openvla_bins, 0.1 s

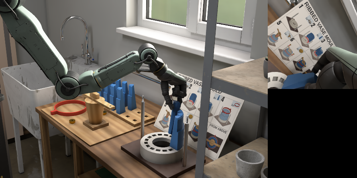R 177 67 1490, 15 99 5, 80 -15 58, 10, tips 20 36 148, 21 75 150, 8 54 76, -14 52 67. Camera 814, 0 -94 -35

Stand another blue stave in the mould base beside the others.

130 128 128 128 132 129 0 128 128 128 128 128 128 128 128 128 128 128 128
